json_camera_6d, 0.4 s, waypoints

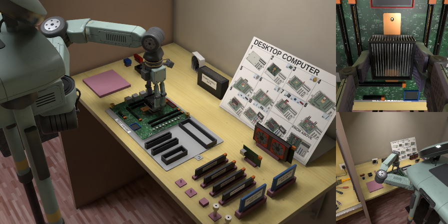R -51 -53 1482, 0 80 60, 59 48 -65, 57. Base. Camera 1761, 0 -80 -60
{"arm": {"position": [-0.051, -0.053, 1.482], "rotation": [0.808, -0.351, 0.473, 0.589, 0.484, -0.647], "gripper": 0.057}, "base": [0.000, 0.000, 0.000]}

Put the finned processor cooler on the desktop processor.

{"arm": {"position": [-0.051, -0.045, 1.488], "rotation": [0.808, -0.351, 0.473, 0.589, 0.483, -0.648], "gripper": 0.047}, "base": [0.000, 0.000, 0.000]}
